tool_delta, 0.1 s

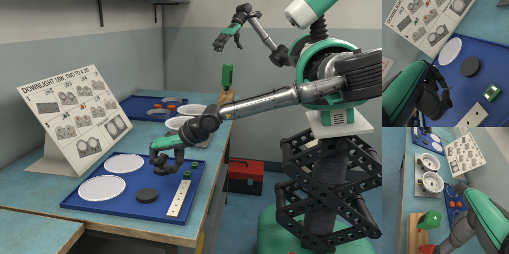R 196 163 1444, 0 100 -1, -72 -1 -70, 96, tips 15 -37 106, 21 129 107, 4 131 108, -13 131 104, -31 124 84. L -78 402 693, -22 97 -7, 87 17 -47, 0, tips 17 -36 106, 19 -55 108, 7 -44 68, -10 -41 60, -21 -40 55. Base. Camera 1229, 0 36 93, 100 0 0

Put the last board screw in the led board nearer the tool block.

R500500500t500500500i501500501m500499500r500500500l500500500 L500509498504489515501t500498499i500501499m500500500r499500500l500500500 B500500500
